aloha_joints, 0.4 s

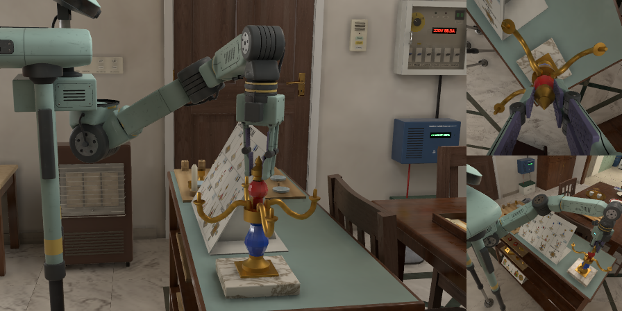R joints 31 120 94 55 62 104 -140, 514 -538 247, 0 0 -100, 78 -63 0, 28. Torso joints 618. Base. Camera 139 -1622 515, 28 94 -21, 96 -28 2
[0.546, 2.095, 1.646, 0.965, 1.088, 1.808, -2.443, 0.23, 0.618, 0.000, 0.000, 0.000]

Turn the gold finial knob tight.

[0.546, 2.056, 1.571, 0.964, 1.162, 1.844, -1.685, 0.15, 0.618, 0.000, 0.000, 0.000]
